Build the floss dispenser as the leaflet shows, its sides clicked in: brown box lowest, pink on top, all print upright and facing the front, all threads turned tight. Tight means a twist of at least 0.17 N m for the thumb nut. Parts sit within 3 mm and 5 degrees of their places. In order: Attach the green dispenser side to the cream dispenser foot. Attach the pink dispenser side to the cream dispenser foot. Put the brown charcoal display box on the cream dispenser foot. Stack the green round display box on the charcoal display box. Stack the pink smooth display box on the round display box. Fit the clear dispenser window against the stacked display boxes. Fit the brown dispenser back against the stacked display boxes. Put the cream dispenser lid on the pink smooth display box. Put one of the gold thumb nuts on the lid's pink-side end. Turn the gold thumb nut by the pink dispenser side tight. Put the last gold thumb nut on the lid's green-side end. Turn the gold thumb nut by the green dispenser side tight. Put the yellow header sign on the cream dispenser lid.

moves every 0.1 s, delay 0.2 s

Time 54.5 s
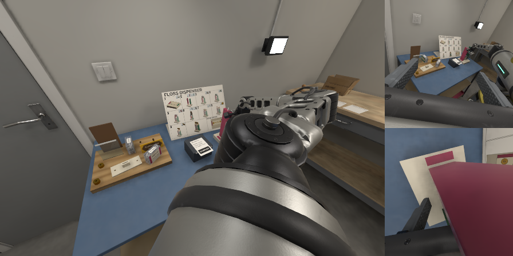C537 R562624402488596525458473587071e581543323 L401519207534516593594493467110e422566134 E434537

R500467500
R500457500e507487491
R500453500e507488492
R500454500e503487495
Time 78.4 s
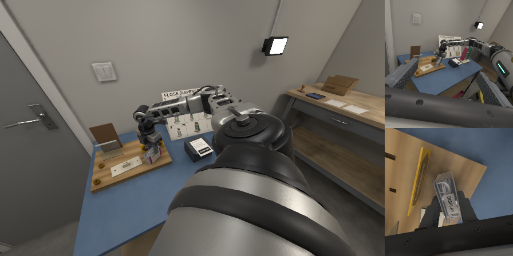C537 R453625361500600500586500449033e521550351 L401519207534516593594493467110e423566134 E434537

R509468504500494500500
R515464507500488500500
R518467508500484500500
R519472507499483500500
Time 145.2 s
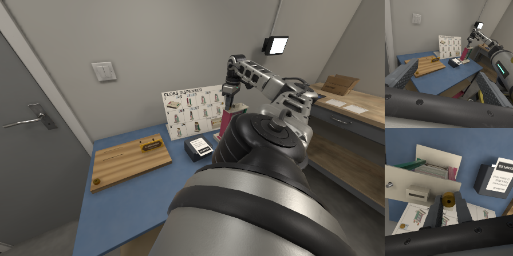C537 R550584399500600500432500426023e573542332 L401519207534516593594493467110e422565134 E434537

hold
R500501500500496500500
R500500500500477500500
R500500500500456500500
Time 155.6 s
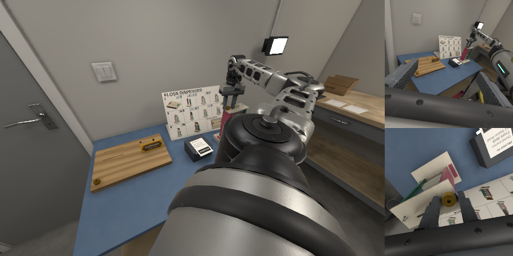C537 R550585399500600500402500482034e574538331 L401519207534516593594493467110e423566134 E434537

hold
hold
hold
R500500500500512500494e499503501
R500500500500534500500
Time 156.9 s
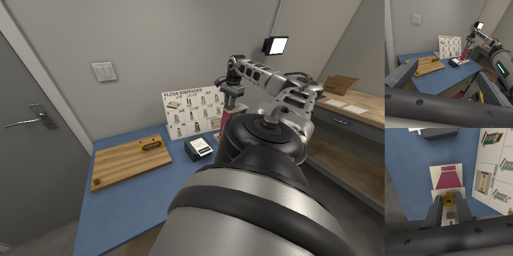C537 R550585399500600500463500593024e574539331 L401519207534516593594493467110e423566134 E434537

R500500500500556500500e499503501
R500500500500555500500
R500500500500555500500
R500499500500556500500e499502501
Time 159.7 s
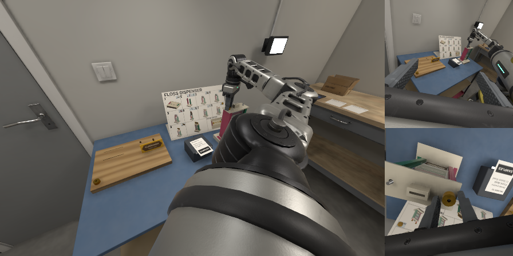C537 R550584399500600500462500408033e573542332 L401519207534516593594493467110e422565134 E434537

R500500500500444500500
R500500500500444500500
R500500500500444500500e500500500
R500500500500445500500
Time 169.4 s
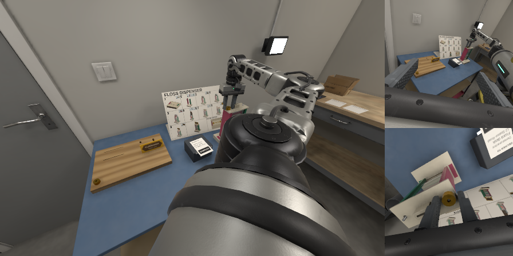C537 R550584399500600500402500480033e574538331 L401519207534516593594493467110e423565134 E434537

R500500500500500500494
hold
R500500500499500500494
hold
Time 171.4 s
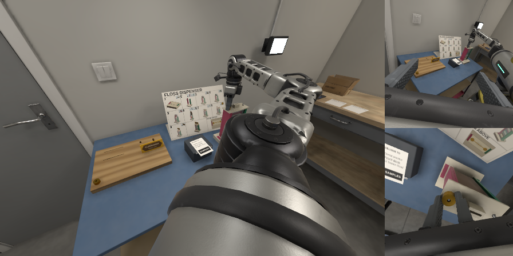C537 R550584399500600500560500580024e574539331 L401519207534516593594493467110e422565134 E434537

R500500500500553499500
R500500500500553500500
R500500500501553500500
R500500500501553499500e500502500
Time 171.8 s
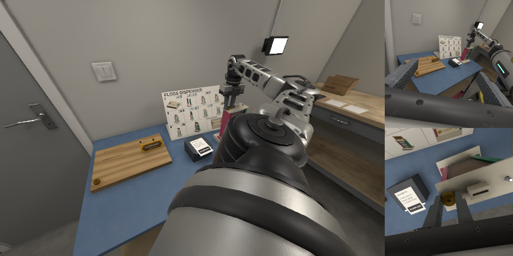C537 R550584399500600499597500523024e574540332 L401519207534516593594493467110e422565134 E434537

R500500500500553500500
R500500500500554500504e499503501
R500500500500555500500
R500500500500554500504
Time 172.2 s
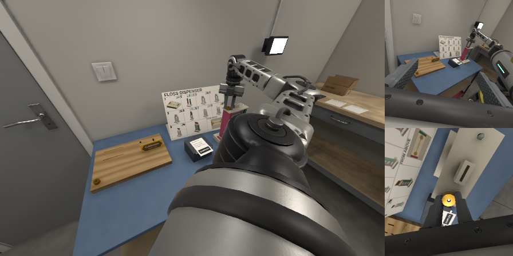C537 R550584399500600500579500439024e574541331 L401519207534516593594493467110e422565134 E434537

R500500500500554500500e499502501
R500500500500554500500
R500500500500554500504e499502501
R500500500500554500504
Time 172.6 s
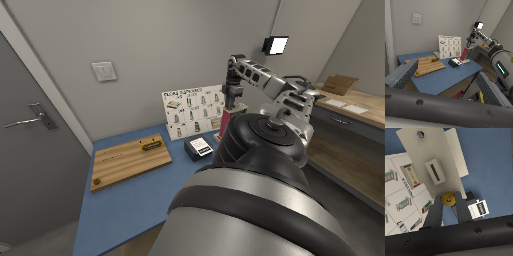C537 R550584399500600500521500402024e574541332 L401519207534516593594493467110e422565134 E434537

R500500500500550500500e499505500
R500500500500531500504
R500500500500512500500
hold
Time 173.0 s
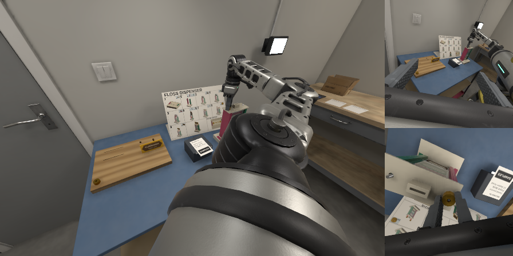C537 R550584399500600500442500419024e573543332 L401519207534516593594493467110e423565134 E434537

hold
hold
hold
R500500500500514500500
R500500500500526500500
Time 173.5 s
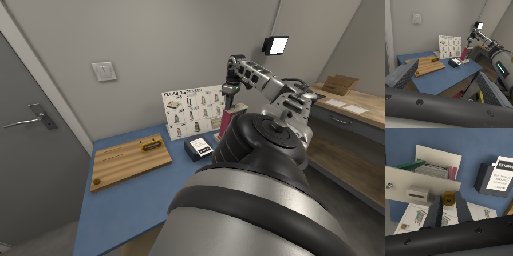C537 R550584399500600500438500421024e573543332 L401519207534516593594493467110e423565134 E434537

R500500500500520500500
hold
R500500500500502500500
hold
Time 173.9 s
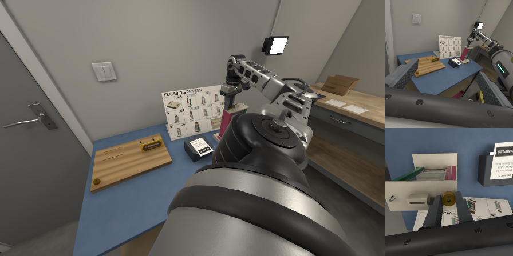C537 R550584399500600500421500439024e573542332 L401519207534516593594493467110e423565134 E434537

hold
R500500500500500500511
hold
hold
hold
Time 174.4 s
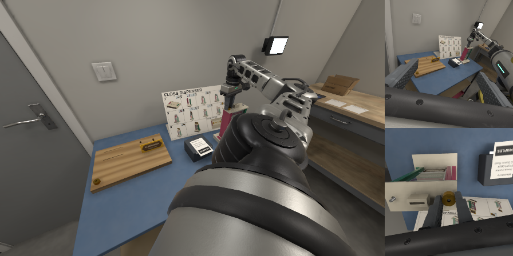C537 R550584399500600500421500439035e573542332 L401519207534516593594493467110e423565134 E434537

R500500500500497500500
R500499500500481500500
R500499500500463500500e500500500
R500500500500455500500
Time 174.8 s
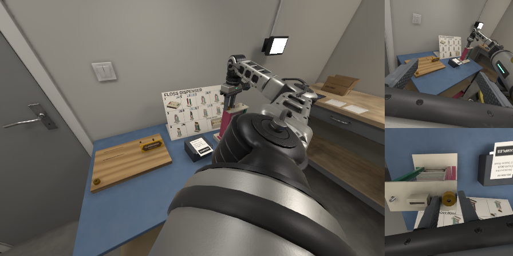C537 R550584399500600500424500435035e573542332 L401519207534516593594493467110e422565134 E434537

R500499500500457500500
R500491499500473500500
R497483498500489500500
R483484493500493500500e500492500
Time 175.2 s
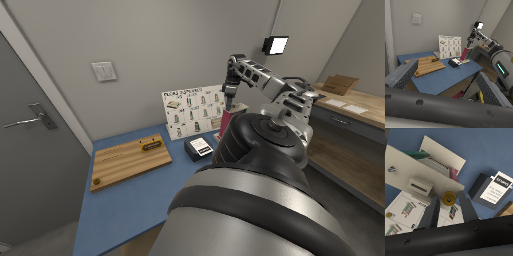C537 R550583399500600500475500403035e574541332 L401519207534516593594493467110e422565134 E434537

R470490486500490500500e502489499
R467496484500486500500e501491500
R469500484499484500500e499496501
R471503486499482500500e497500502
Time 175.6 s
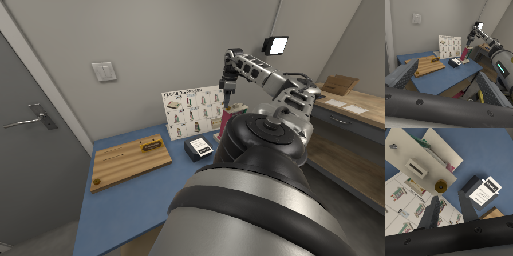C537 R541578395500600500489500401035e574538332 L401519207534516593594493467110e423566134 E434537

R473503487500481500500e496501504
R473503488500482500500e495501504
R473503488500482500500
R474504488500481501500
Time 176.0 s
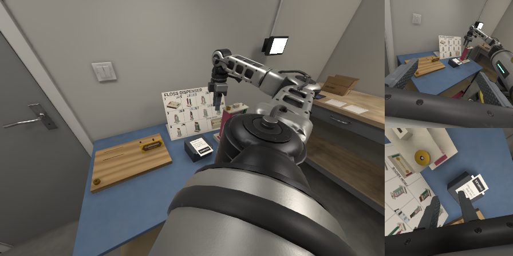C537 R529579389501600500517500401035e572537333 L401519207534516593594493467110e422565134 E434537

R475505487499481501500
R474504487499482500500
R473504488500482500500
R474505488500482500500
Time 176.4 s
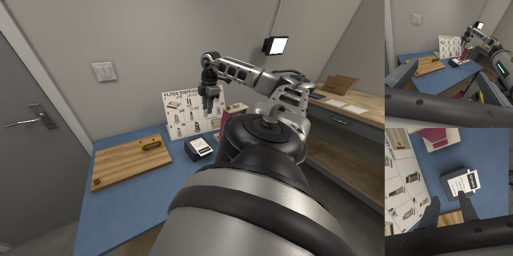C537 R519580384500600500540500409035e570537335 L401519207534516593594493467110e423565134 E434537

R475505487500482500503
R474505487500482500500
R474505488500482500500
R474506488500481500500
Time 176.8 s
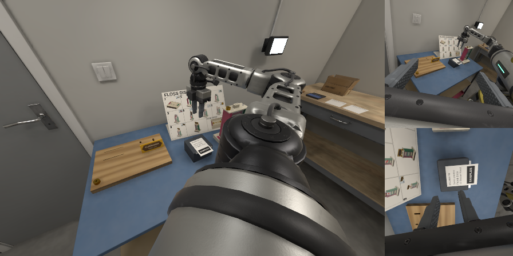C537 R507582378501600500564500423038e566537338 L401519207534516593594493467110e423565134 E434537

R475506488500481501500
R475505488500482501500
R474506487499482500500
R474506487500482500500
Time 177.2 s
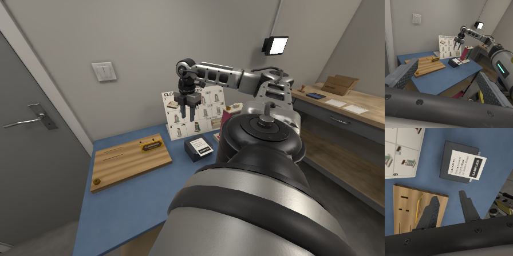C537 R495585372500600500585500447038e559536342 L401519207534516593594493467110e423565134 E434537

R474506488500482500503
R475506488500482500500
R475507488500482500500
R474507488500482500500
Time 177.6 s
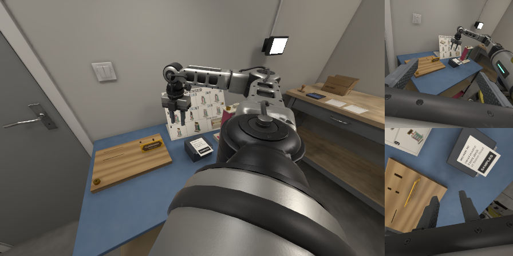C537 R483588367500600500596500472041e551536346 L401519207534516593594493467110e422565134 E434537

R474506488500481500500
R474506488500481500500
R475507488500482501500
R475508488500482501500e478499505
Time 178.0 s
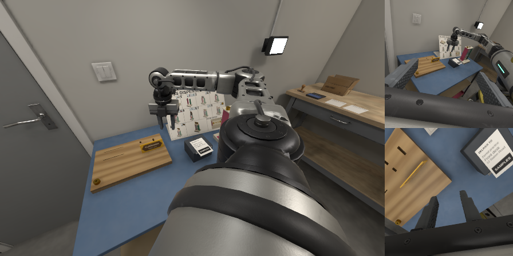C537 R472591362501600500600499500041e541537350 L401519207534516593594493467110e423565134 E434537

R475507488500482500503e477499505
R474507488500482500500e475500505
R474508488500482500500e475501503
R474507488500482500500
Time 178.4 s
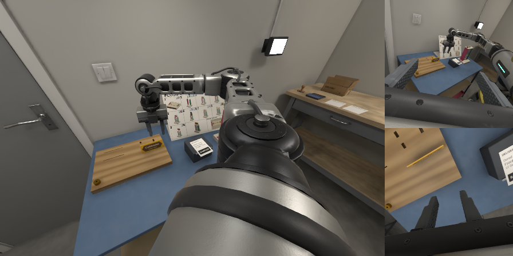C537 R462594357500600500597499524043e534538351 L401519207534516593594493467110e423566134 E434537

R475507488500482500500
R475508487500482500500
R475509488500481501500
R475508488499481501500
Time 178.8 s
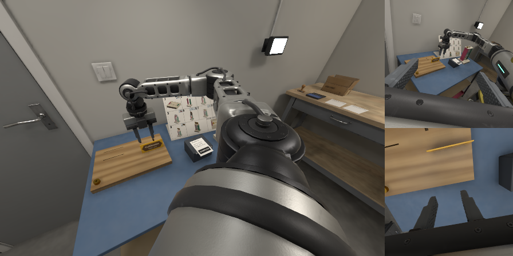C537 R451597352501600500587499550044e523538352 L401519207534516593594493467110e423566134 E434537

R475508488499482500500
R475508487500482500500
R475509488500482500500
R475509488500482500500
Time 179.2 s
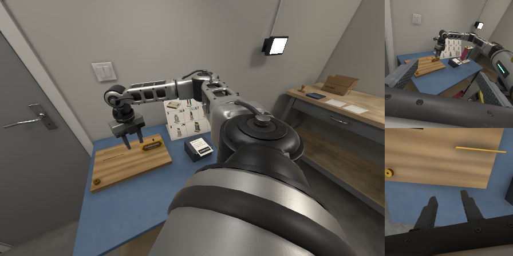C537 R439601346501600500567500575044e509540351 L401519207534516593594493467110e423566134 E434537

R475509488500482501500
R475509488500482501500
R475509488500482500500
R475510488500482500500
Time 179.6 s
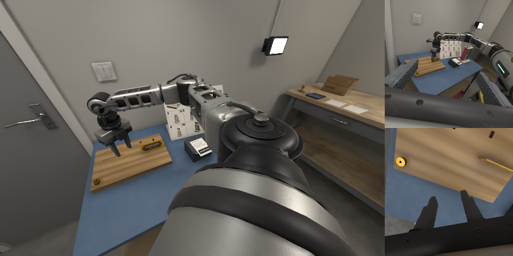C537 R428605340500600500543500590044e497542347 L401519207534516593594493467110e423566134 E434537

R475510489500481501500
R476510489501481501500
R476510488501482500500
R475510488500482500500
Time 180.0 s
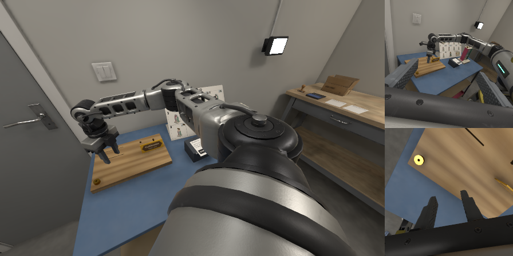C537 R418609336500600499520501598044e489544344 L401519207534516593594493467110e423566134 E434537

R475510488500482500500
R476511488500482500500
R477511488500482500500
R479511490500486501500
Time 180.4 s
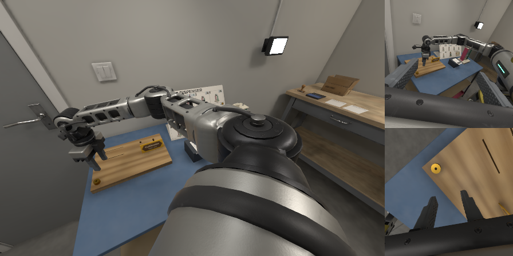C537 R407613331501600500492500600044e478546336 L401519207534516593594493467110e423566134 E434537

R482510492500491501500
R490506495
R497502498
hold
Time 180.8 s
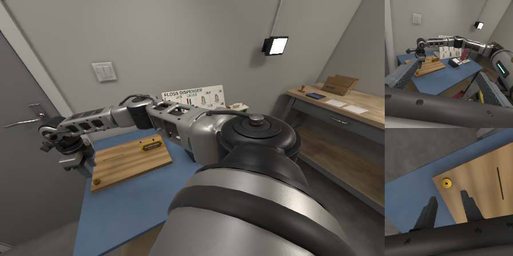C537 R397618326500600500471500596044e468550327 L401519207534516593594493467110e423566134 E434537

hold
R500511499
R500522499499501500500
R501530499500500500500
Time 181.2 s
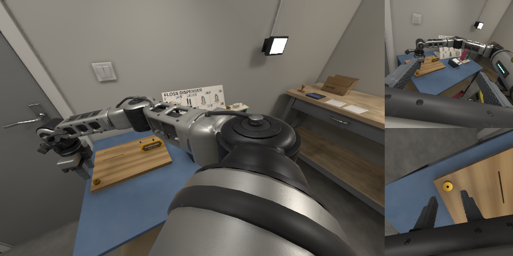C537 R397619326500600500471500596044e468551326 L401519207534516593594493467110e423566134 E434537

R500531499501499500500
R500528499
R500521500
R500511500
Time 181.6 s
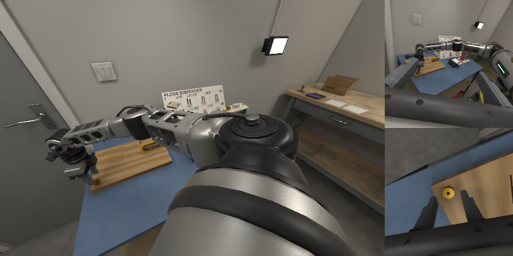C537 R397632325501600500471500596044e466557322 L401519207534516593594493467110e423566134 E434537

R500503500
hold
hold
R500500500500500500496
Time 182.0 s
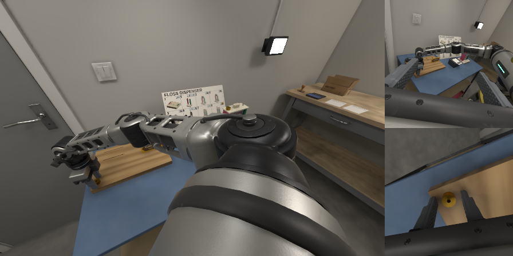C537 R397636325500600500471500596044e466559321 L401519207534516593594493467110e423566134 E434537

hold
R500500500500500500496
hold
R500500500500500500496
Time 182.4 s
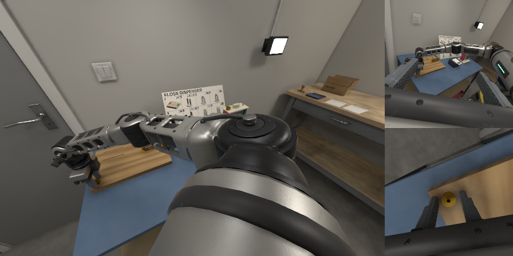C537 R397636325500600500471500596036e466558321 L401519207534516593594493467110e423566134 E434537

hold
R500500500500500500496
hold
R500500500500500500496
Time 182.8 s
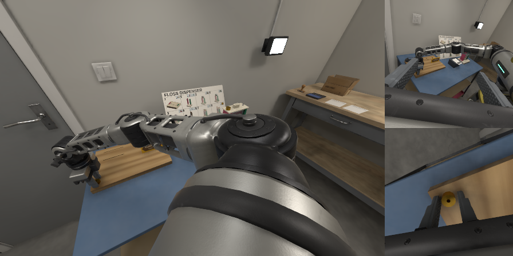C537 R397636325500600500471500596028e466558321 L401519207534516593594493467110e423566134 E434537

hold
R500500500500500500496
hold
R500500500500500500496
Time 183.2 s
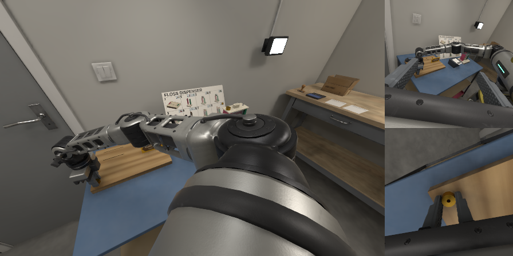C537 R397636325500600500471500596023e466558321 L401519207534516593594493467110e423566134 E434537

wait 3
R503491502
R509482504
R522476512500498500500
R536476518500496500500
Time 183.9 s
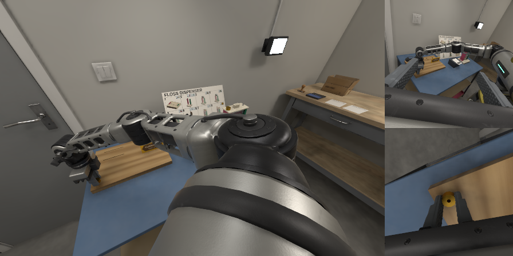C537 R399632326500600501471499596023e468556325 L401519207534516593594493467110e423566134 E434537

R543476521499495500500
R545477521499495499500e543481534
R545477522500495499500
R545479522500494499500
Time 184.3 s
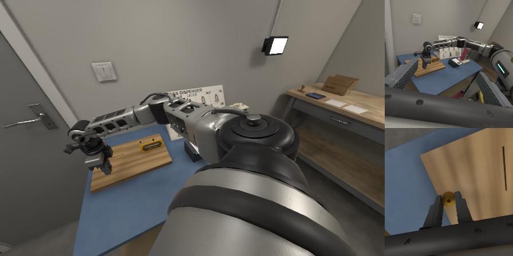C537 R414623333500600500465499594023e481551338 L401519207534516593594493466110e423566134 E434537

R545480522499494499500
R545480522499494500500
R546480522500494500500
R545480522500494499500
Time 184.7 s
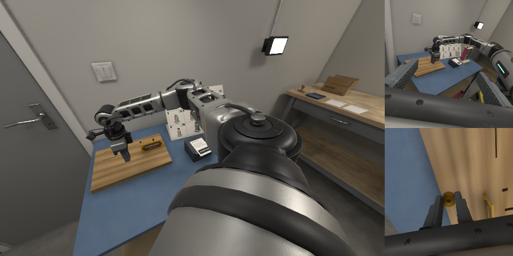C537 R436613344500600500456500590023e506543350 L401519207534516593594493466110e423566134 E434537

R545481522500495499500
R545481523500495500500
R546481523500494500500
R546482522500494499500
